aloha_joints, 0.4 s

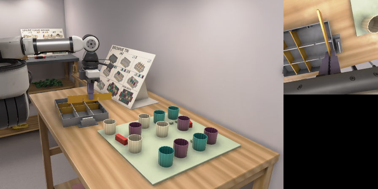R joints -97 102 82 112 75 95 -10, 578 285 120, -4 0 -100, -10 -99 0, 2. Torso joints 579. Base. Camera 218 -647 467, 53 79 -32, 84 -55 3
[-1.691, 1.787, 1.438, 1.956, 1.311, 1.650, -0.180, 0.02, 0.579, 0.000, 0.000, 0.000]

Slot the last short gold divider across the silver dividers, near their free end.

[-1.752, 1.726, 1.503, 1.884, 1.404, 1.635, -0.016, 0.00, 0.578, 0.000, 0.000, 0.000]
